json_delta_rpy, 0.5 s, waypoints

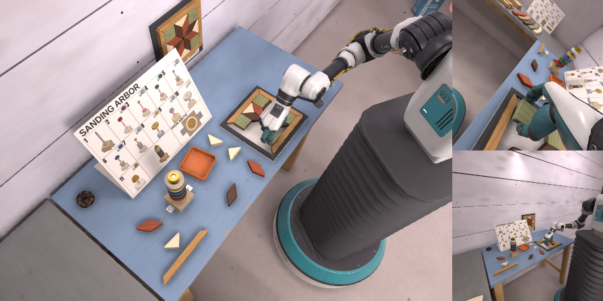R 322 -272 57, 0 0 -100, 85 52 0, 46, tips 15 16 124, 24 77 125, 6 77 125, -10 42 59, -21 41 53. Base. Camera 718 230 1051, -19 -44 -88, -93 35 3

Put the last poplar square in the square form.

{"arm": {"position": {"x": 2.1, "y": -0.7, "z": -3.5}, "rotation": {"roll": 0.1, "pitch": -0.1, "yaw": 0.5}, "grip": 0.33, "thumb": {"thumb_x": -0.4, "thumb_y": 4.6, "thumb_z": -0.8}, "index": {"index_x": 0.0, "index_y": -2.0, "index_z": -0.6}, "middle": {"middle_x": -0.1, "middle_y": -2.4, "middle_z": -1.0}, "ring": {"ring_x": -0.2, "ring_y": -0.7, "ring_z": 0.8}, "little": {"little_x": 0.3, "little_y": 0.0, "little_z": -0.1}}}
